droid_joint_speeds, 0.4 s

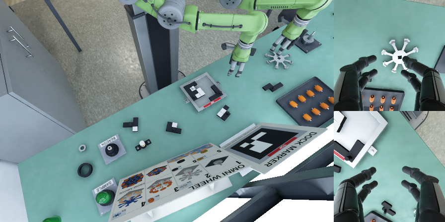R joints -52 13 32 47 143 112 60, 384 187 878, 0 0 -100, -72 70 0, 58, tips 18 -37 147, 18 37 147, -18 37 147, -18 -37 147. L joints 36 3 20 81 48 -132 -70, 415 445 899, 0 0 -100, -13 99 0, 57, tips 18 37 147, 18 -37 147, -18 -36 147, -18 37 147. Torso joints 830. Base. Camera 741 -349 1589, -40 17 -90, 48 88 -5

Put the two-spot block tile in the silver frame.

[0.46, -0.59, 0.36, 0.39, -0.12, 0.23, -0.62, 0.54, 0.000, 0.000, 0.000, 0.000, 0.000, 0.000, 0.000, 0.000, 0.000, 0.000, 0.000, 0.000, -0.65, -0.15, 0.08, 0.06, -0.01, 0.01, 0.18, 0.54, 0.000, 0.000, 0.000, 0.000, 0.000, 0.000, 0.000, 0.000, 0.000, 0.000, 0.000, 0.000, 0.000, 0.000, 0.000, 0.000]
